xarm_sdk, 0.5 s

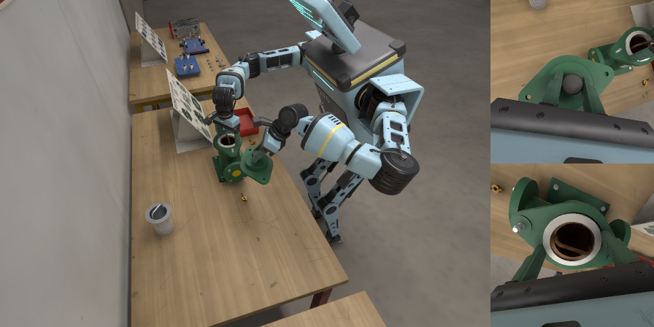R 572 -11 952, 0 -1 -100, 58 -82 0, 93. L 522 231 1049, 50 -26 -83, -46 -89 0, 31. Base. Camera 729 922 1703, -17 -70 -69, -96 28 -5
right.set_servo_cartesian([572.3, -11.0, 952.3, 179.7, 0.3, 35.4])
right.set_gripper_position(716)
left.set_servo_cartesian([521.8, 231.2, 1049.3, -179.7, -34.3, -27.6])
left.set_gripper_position(241)
base.move(0.0, 0.0, 0.0)

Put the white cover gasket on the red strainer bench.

right.set_servo_cartesian([572.4, -12.2, 950.2, 179.1, 0.2, 35.3])
right.set_gripper_position(631)
left.set_servo_cartesian([521.0, 231.0, 1052.5, -179.6, -34.5, -27.6])
left.set_gripper_position(3)
base.move(0.2, -0.1, 0.0)
